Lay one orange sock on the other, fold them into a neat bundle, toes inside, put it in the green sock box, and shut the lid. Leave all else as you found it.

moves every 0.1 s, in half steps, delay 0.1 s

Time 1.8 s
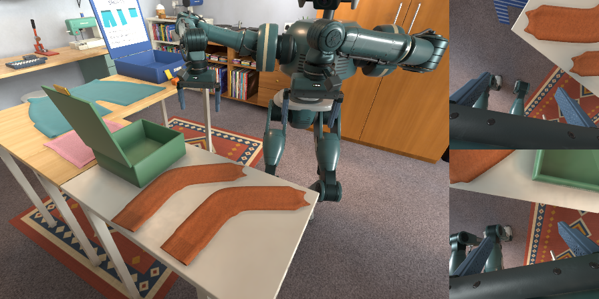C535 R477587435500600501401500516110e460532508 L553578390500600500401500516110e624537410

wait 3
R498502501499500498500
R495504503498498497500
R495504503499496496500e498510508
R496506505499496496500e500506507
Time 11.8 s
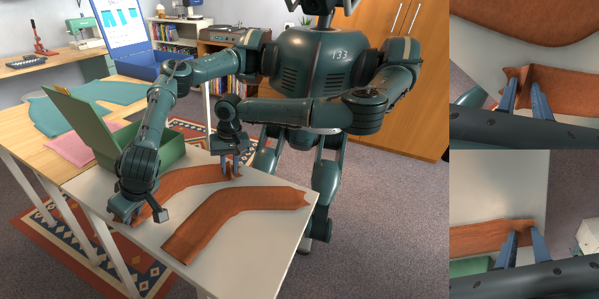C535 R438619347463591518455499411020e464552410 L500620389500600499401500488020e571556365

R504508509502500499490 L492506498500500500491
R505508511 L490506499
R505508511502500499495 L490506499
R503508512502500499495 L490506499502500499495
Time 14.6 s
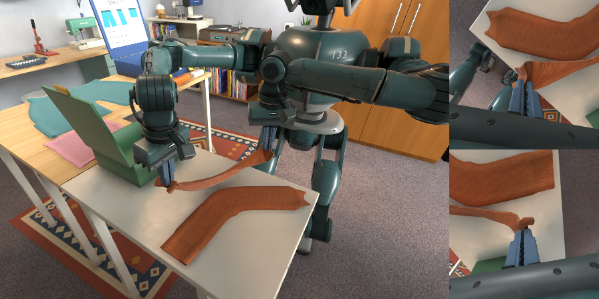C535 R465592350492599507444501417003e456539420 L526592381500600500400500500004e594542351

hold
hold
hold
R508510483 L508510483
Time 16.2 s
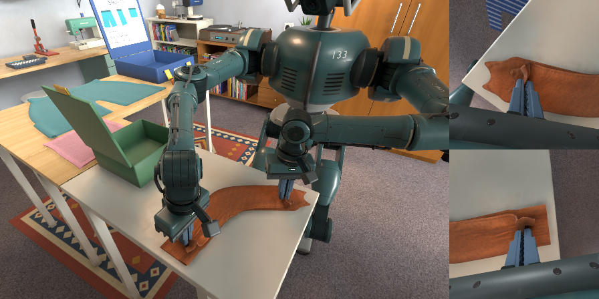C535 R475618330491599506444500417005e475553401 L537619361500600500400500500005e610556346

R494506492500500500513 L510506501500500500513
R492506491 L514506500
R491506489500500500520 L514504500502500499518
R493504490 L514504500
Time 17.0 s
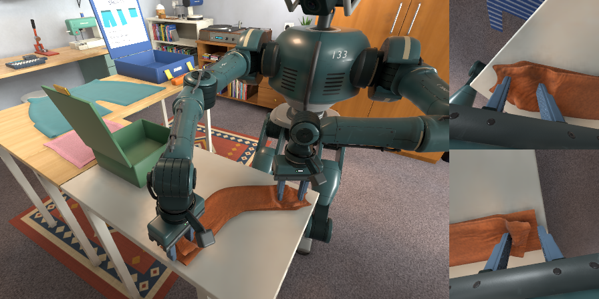C535 R473619326491599505444500417045e482556397 L542619361499600500400499500044e614557345

R496504498
hold
hold
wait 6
L502506499500500500490
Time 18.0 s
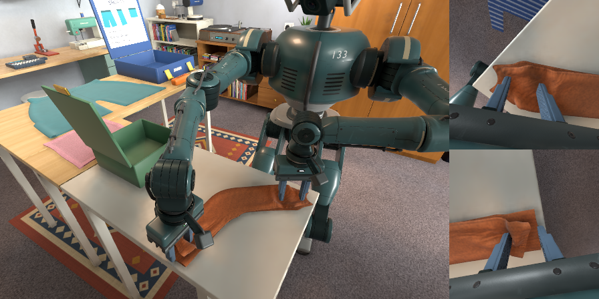C535 R472619325492599506444500417045e483556396 L542619361500600500400500500044e615557345

L497506499
L493506500501500497490
L491506501501500497492
L490506499502500499490
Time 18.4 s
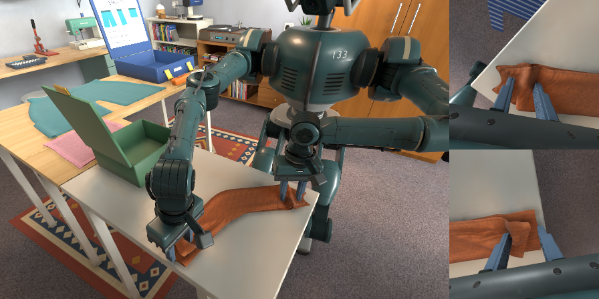C535 R472619325492599506444500417045e483556396 L542619361500600500400500500032e614557345

L490506499500500500490
L490506499500500500490
L490506499500500500492
L488506501502500499494
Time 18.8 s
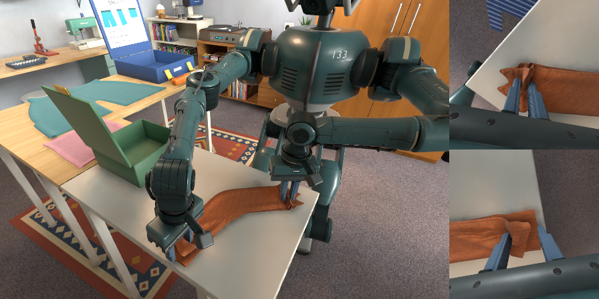C535 R472619325492599506444500417045e483556396 L540619361500600500400500500013e612557345

L489506502501500497495
L491506501
L493506500500500500500
hold
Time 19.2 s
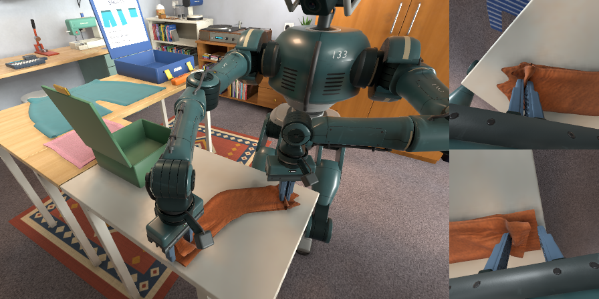C535 R472619325492599505444500417045e483556396 L537619361501600500400501500004e610557346

L498506501
L498506501500500500490
R499500498 L497500499500498500500
R498480497500502500500 L484480494499492503500
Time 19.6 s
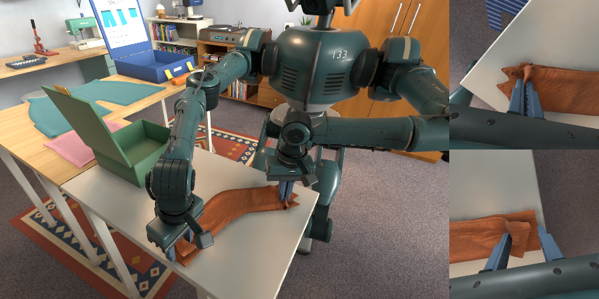C535 R472619325492599506444500417045e483556396 L537619361500600500400500500004e610557346

R497454495500504500496 L470456487500486507500
R491428501500506500500 L457432478498478511500
R482418509501506502500 L449422474496472512500
R468420521 L440426470497468514500
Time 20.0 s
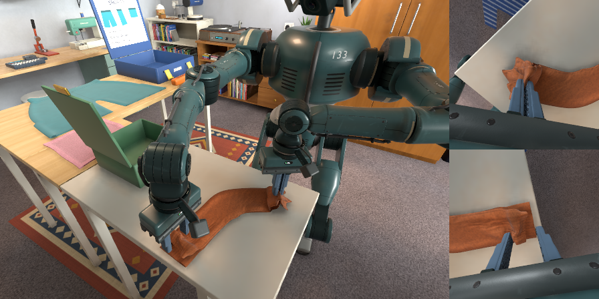C535 R471608325492599506441500419041e483552396 L530609357494600498401494487004e608553346

R464434526500502500500e458458528 L442440471499470513500
R473462518e475470517 L463466481498482508500
Re494490506 L488490493
hold
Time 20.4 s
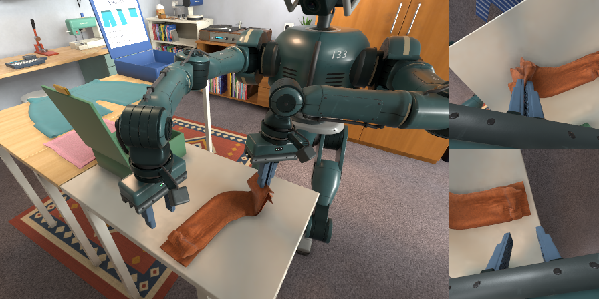C535 R465596329491599506440500420041e477544400 L521598352488599496405487471003e602548348

hold
hold
hold
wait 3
R481474518 L468488485500484507500
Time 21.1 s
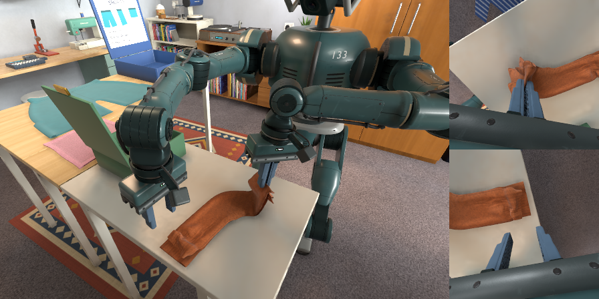C535 R465597329491599506440500420041e477544400 L521598352488599495405487471003e602548348

R458448535 L436478468500470514500
R445438544 L421482464499466517500
R447442540 L424498464499468517500
R455450534 L426512465500468519500
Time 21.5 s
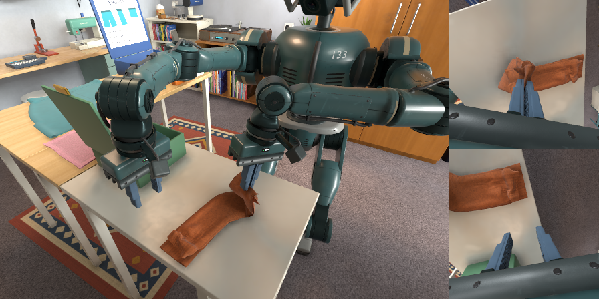C535 R456587336491599506440500420041e470539406 L508595346480598492414479453003e595547350

R467462526 L426522465502468521500
R483480514 L427532466503468519500
R493494504 L430538467502470518500
L433546468501474516500
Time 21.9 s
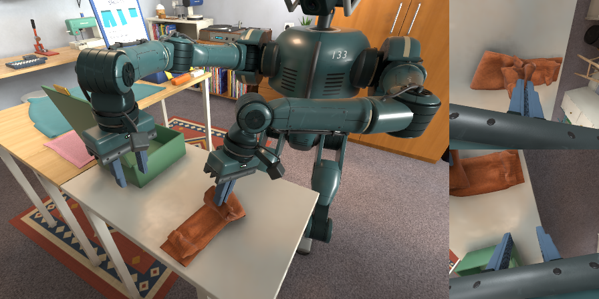C535 R451580340492599506440500420041e466536410 L495599339470595489429470437003e585551354

L438550471503478515500
L446550476504480514500
L458542484502484511500
L493526512503490501500
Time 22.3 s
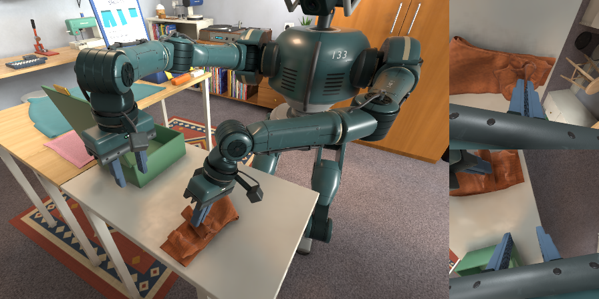C535 R450580340491599506440500420041e466536410 L481610332462591485445465424003e574557362

L529512541505496489500
L547510553510500486500
L544514552512502485511
R500500500 L529510536509502489500
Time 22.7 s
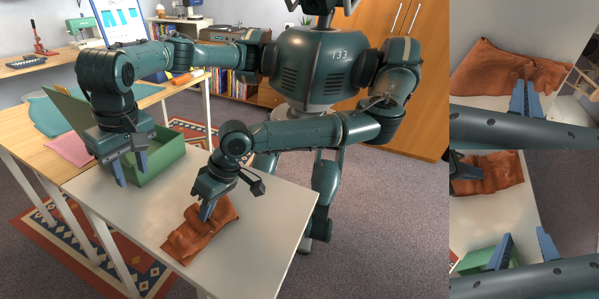C535 R451580340491599506440500420041e466536410 L486613340468594488446472421003e577559360

L514502517505500497521
L507496510
L507490507500500500507
L519466507
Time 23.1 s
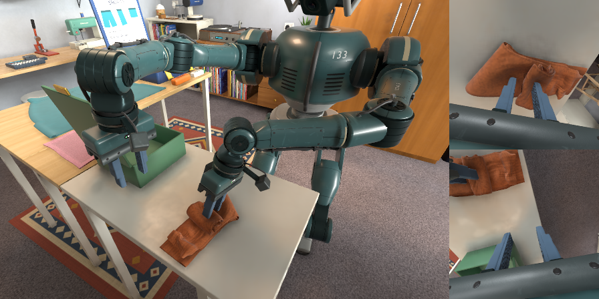C535 R451580340491599506440500420041e466536410 L489613345471595491445476420030e580559358

L534444504
L552436495501504497500
R503502498 L562444485501508494500
R518514488 L568458476501514490500
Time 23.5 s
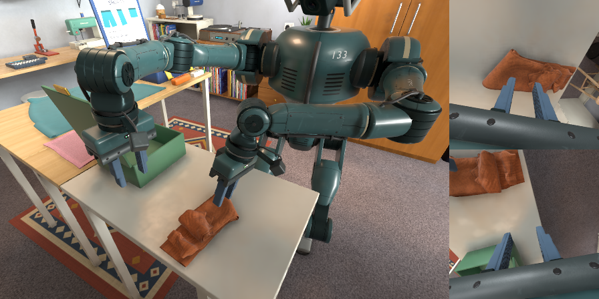C535 R451580340492599506440500420041e466536410 L498602344472596491443476422030e587554354

R537530476 L574468470500520486503
R553548465 L581470466502522484500
R563558458e539522465 L588468463502520484500
R568562455 L592468461502520484500
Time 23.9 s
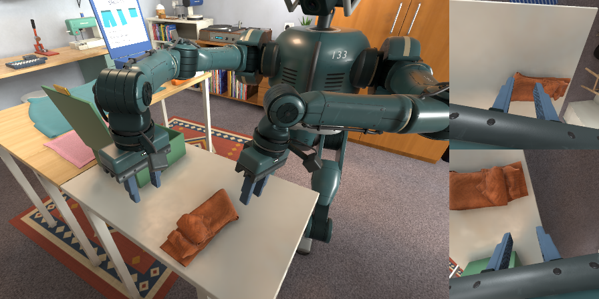C535 R459587335492599506440500420041e469539407 L514595338480598495431482430033e598549349

R568564458 L592468461501520487500
R555574466 L591466459501520487500
R537578476 L592466461500520486500
R518568488 L590466462500520486500
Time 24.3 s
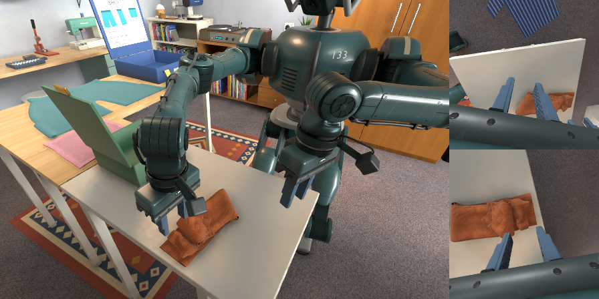C535 R472602327491599507440500420041e479546399 L534588330489599498420490441033e611545346

R505552497 L587468462502518484500
R498528501 L576472467501516487500
L557478474501512490500
L532488486
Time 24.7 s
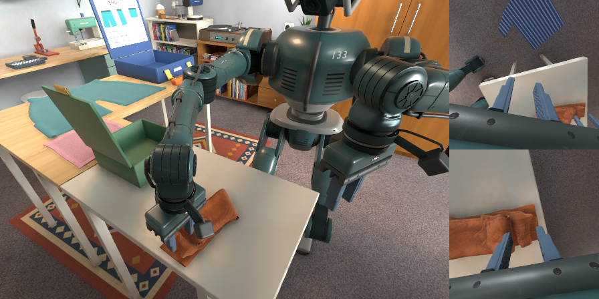C535 R473611326491599506440500420041e482552397 L550582323498600500413498451033e621541345

L511496495
R500500500
hold
R499502498
R492508491
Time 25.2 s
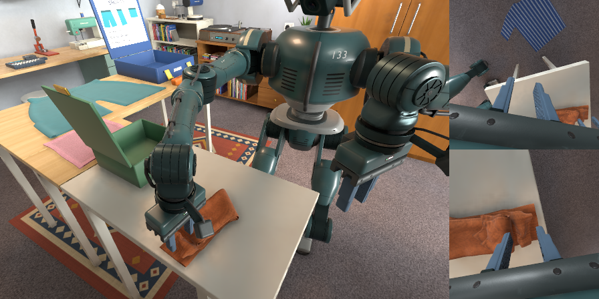C535 R473611326491599506440500420041e481552397 L554580322500600500412500453033e624541345

R487516484
R490526488
R495530496
R497524499
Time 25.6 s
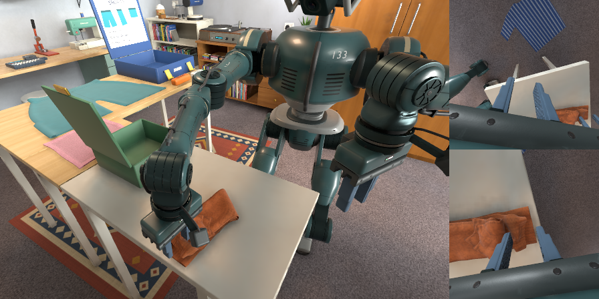C535 R471614323492599506440500420041e489555394 L554580321500600500412500453033e623541345

R501516502
R506508506
R506504508
R504500509
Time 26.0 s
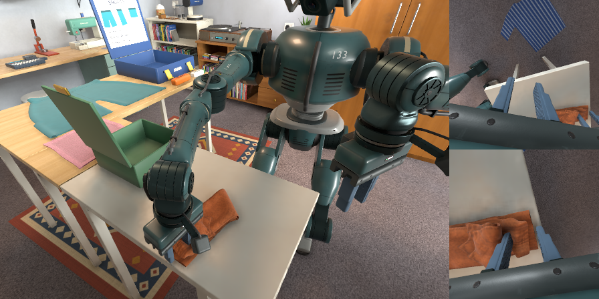C535 R472618324491599506440500420041e487557395 L554580322500600500412500453033e623541345

R506500508
R504500507
hold
hold
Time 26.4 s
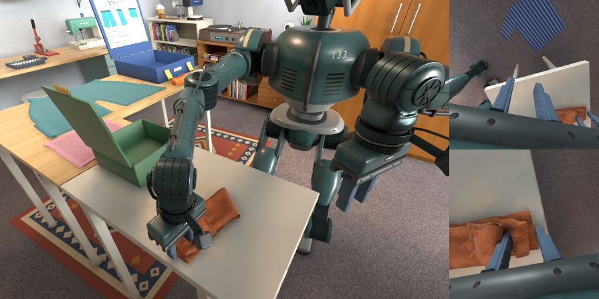C535 R473618326491599506440500420041e482556397 L554580322500600500412500453033e623541345

hold
R501500502507500496495
R502500503509500492490
R506502506507500493500
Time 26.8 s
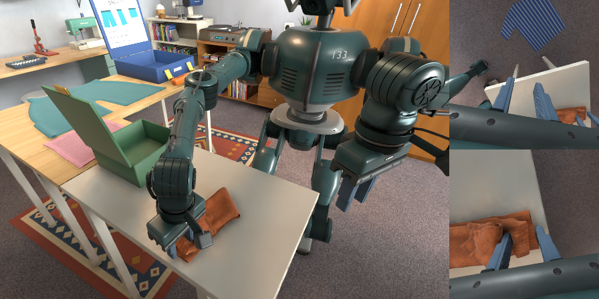C535 R473618326493599508440502420041e484556396 L554580322500600500412500453033e623541345

hold
R502500503
hold
hold
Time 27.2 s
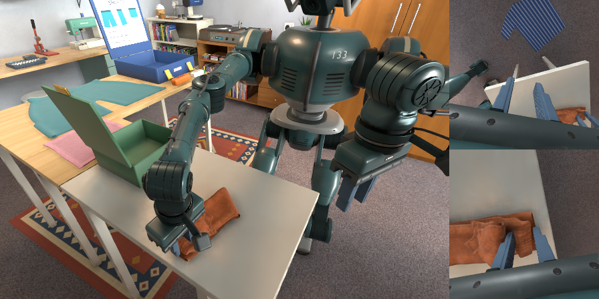C535 R474618327496599511440506420031e487557395 L554580322500600500412500453033e623541345

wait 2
R498504501
R498508501499500503500
R498510501
R498510501
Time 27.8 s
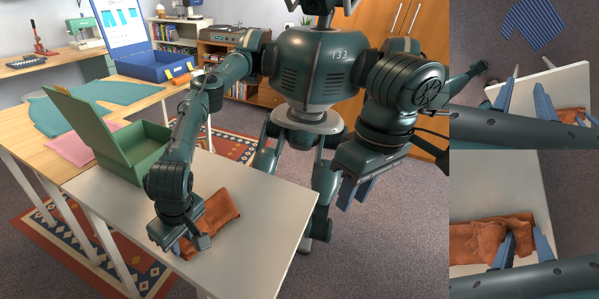C535 R473619327495599511440506420031e486557395 L554580322500600500412500453033e623541345

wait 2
R498510501
hold
R501508502501500502492
R503506505
R504506507502500499490
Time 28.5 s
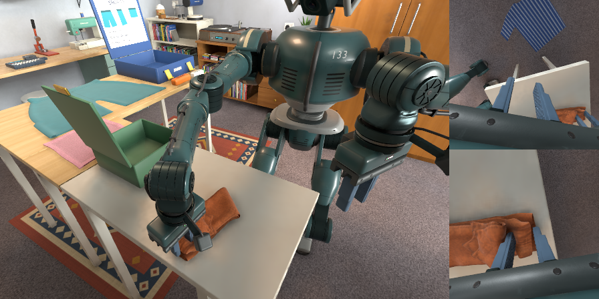C535 R474619327494599510440505420031e486557395 L554580322500600500412500453033e623541345

R503506508500500500492
R506508508500500500490
R504508507500500500494
R504508507500500500495
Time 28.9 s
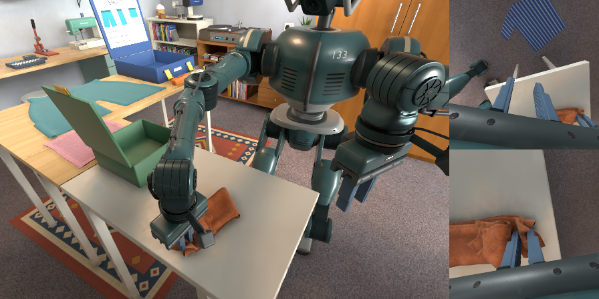C535 R475619328495599511440505420011e482557397 L554580322500600500412500453033e623541345

R506508508
R504508507
hold
hold
